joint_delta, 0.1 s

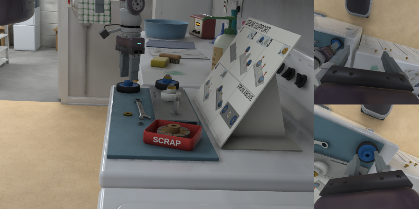R joints -24 50 25 81 -1 24 -3, 450 -15 62, 0 -1 -100, -47 88 -1, 44. L joints -1 8 19 123 0 30 1, 356 186 251, 0 0 -100, 0 100 0, 94. Torso joints 903. Base. Camera 325 -1399 370, 15 95 -28, 99 -14 6

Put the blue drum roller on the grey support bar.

R499507501496503495498500 L500500500501500500500500 B500500500
